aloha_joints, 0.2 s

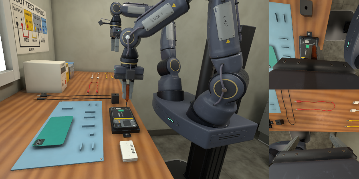R joints -5 -1 -13 91 -20 88 -8, 362 -361 1069, 0 0 -100, 0 -100 0, 110. L joints -57 34 -31 107 -1 53 114, 382 26 895, 0 0 -100, -100 10 0, 14. Torso joints 437. Camera 550 571 1085, -33 -90 -27, -94 32 7
[-0.994, 0.594, -0.547, 1.864, -0.014, 0.928, 1.982, 0.12, -0.089, -0.023, -0.230, 1.584, -0.352, 1.532, -0.136, 1.00, 0.437]

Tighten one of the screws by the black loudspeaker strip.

[-0.890, 0.565, -0.406, 1.864, -0.113, 0.932, 1.530, 0.00, -0.089, -0.023, -0.230, 1.584, -0.353, 1.533, -0.136, 1.00, 0.437]
